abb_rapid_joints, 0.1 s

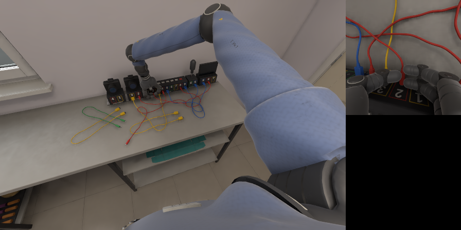R joints 98 16 -120 76 -72 3 61, 915 -141 39, 10 -21 -97, 2 98 -21, 3, tips 0 -15 159, 15 9 160, -15 11 161. Torso joints 756. Base. Head -19 49. Camera 132 -29 709, 62 -21 -76, -32 -95 0
MoveAbsJ [98.1,16.0,-120.3,76.2,-72.3,2.9,61.0], vmax, fine, tool0;
g_MoveTo 2.6;
Set_thumb [0.0,-15.2,159.4];
Set_index [15.2,8.7,159.6];
Set_middle [-15.2,11.3,161.0];
Set_torso [756.2];
Set_base [0.0,0.0,0.0];
Set_head [-18.6,48.8];

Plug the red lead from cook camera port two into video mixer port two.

MoveAbsJ [98.4,15.3,-121.4,74.9,-71.4,3.9,60.7], vmax, fine, tool0;
g_MoveTo 0.0;
Set_thumb [0.0,5.8,143.9];
Set_index [15.2,-9.0,148.3];
Set_middle [-15.2,-8.3,148.6];
Set_torso [757.2];
